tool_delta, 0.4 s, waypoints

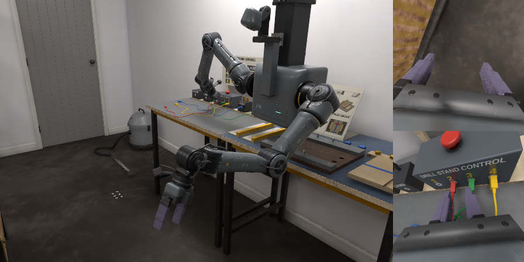R 161 451 2064, 43 59 68, 72 24 -65, 28. L -85 545 731, -32 91 -27, 45 40 80, 94. Base. Camera 527, 0 32 95, 100 0 0

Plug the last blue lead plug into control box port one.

R471401492537495464500 L500500500 B500500500
